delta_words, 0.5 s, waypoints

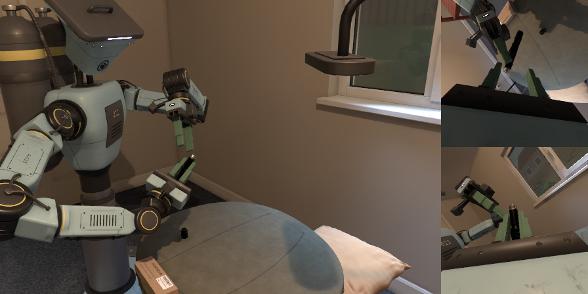R -103 367 940, 49 -40 77, 85 43 -31, 17. L -112 325 993, 13 81 -58, 32 52 79, 53. Camera 610, -1 32 95, 100 3 0

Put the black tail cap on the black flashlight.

R right 71 down 27 near 35 tipnear 22 cw 9 tipright 13 close 17 L left 2 down 85 near 6 tipaway 4 ccw 24 tipleft 22
